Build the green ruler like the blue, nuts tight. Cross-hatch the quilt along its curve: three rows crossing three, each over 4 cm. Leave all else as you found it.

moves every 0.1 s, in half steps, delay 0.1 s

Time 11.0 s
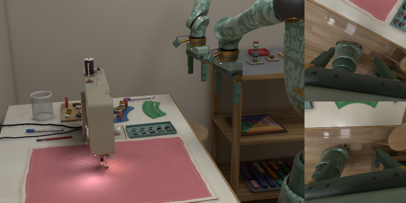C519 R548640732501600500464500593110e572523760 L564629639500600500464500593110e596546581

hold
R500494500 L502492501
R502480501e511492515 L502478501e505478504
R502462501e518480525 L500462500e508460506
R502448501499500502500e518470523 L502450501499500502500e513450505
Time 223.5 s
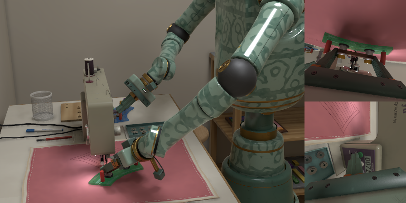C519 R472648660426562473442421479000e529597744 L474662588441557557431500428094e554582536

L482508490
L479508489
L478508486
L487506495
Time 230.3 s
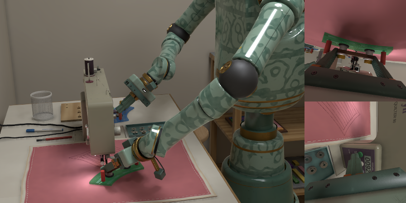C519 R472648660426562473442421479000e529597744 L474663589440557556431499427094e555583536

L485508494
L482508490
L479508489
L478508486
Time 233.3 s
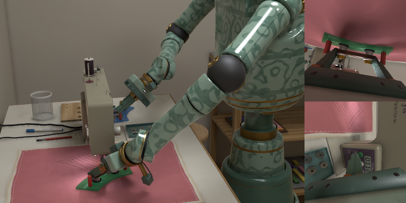C519 R472648660426562473442421479000e528597744 L466663581440557556431499427094e549581539

L531508520
L537508520
L539508516
L534508512
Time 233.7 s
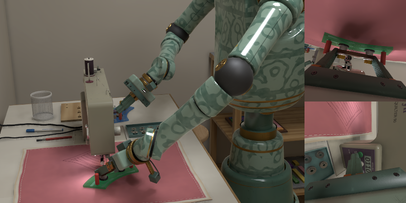C519 R472648660426562473442421479000e528597744 L471663585439557556432499427094e553582537

L522508509
hold
L504504500
L503500499
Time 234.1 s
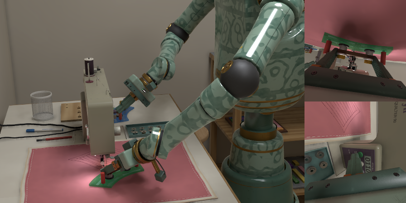C519 R472648660426562473442421479000e528597744 L474663586439557556432499427094e556583535

L503496497
L506494496
L508494492
L510498491
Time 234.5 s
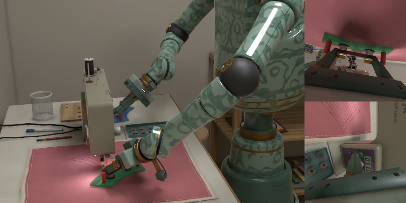C519 R472648660426562473442421479000e528597744 L475662585440558555432499427094e556581534

L508502492
L503506497
L500506500
L501508503
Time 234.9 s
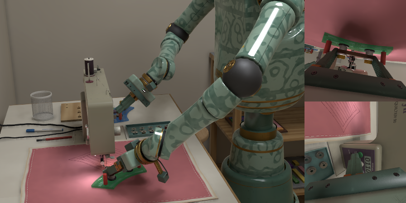C519 R472648660426562473442421479000e528597744 L476663584440557556432499427094e557582533

L502508516
L501508529
L499508532
L497508527
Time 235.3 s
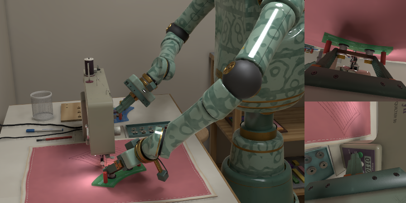C519 R472648660426562473442421479000e528597744 L476663587439557556432499427094e557583534

L495508522
L496508516
L496508509
hold
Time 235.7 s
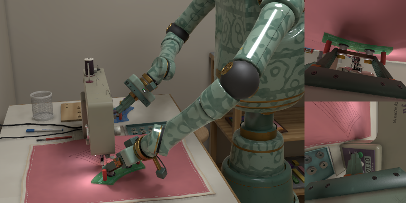C519 R472648660426562473442421479000e528597744 L475663590439557555432499427094e556584535

hold
R491500501 L497508507
R483500499 L498508506
L496508505
L493508501
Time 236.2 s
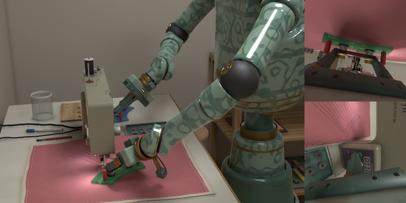C519 R471648660426562473442421479000e528597743 L475663590440557555432499427094e556583535

R504502502 L490508498
R510502502 L487508495
L487508495
R502500501 L487508495
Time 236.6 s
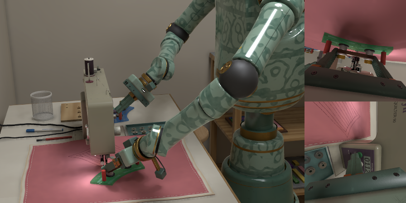C519 R472648660426562473442421479000e528597744 L474663589440557556431499427094e555583536

L487508495
L487508495
L485508494
L482508490
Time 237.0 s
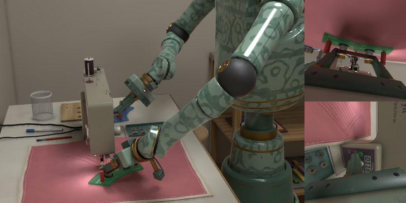C519 R472648660426562473442421479000e528597744 L474663588441557557431499428094e554583536

L479508489
L481508490
L487508495
L486508496
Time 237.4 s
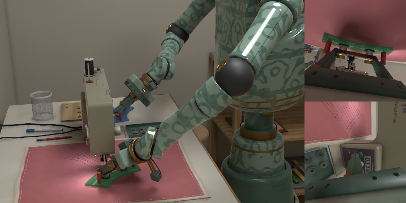C519 R472648660426562473442421479000e528597744 L471663586440557556431499428094e553582537

L486508496
L486508496
L486508496
L487508495
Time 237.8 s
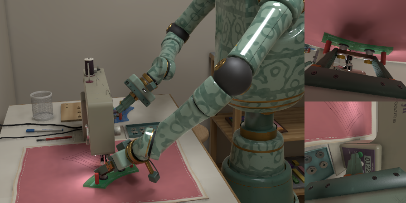C519 R472648660426562473442421479000e528597744 L470663585441557557431499428094e552582537

L483508493
L481508490
L480508491
L486506496
